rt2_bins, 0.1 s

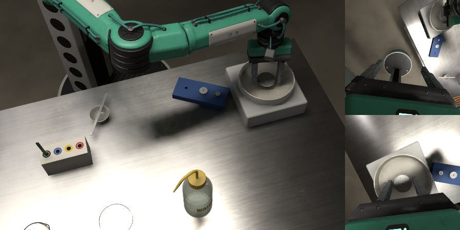R 720 -196 90, 11 -22 -97, -90 -44 -1, 56. L 501 -9 317, 0 0 -100, 0 -100 0, 110. Camera 863 -990 1097, -28 48 -83, 91 42 -6

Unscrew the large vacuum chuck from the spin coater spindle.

0 127 128 128 128 128 83 124 128 128 128 128 128 128 0
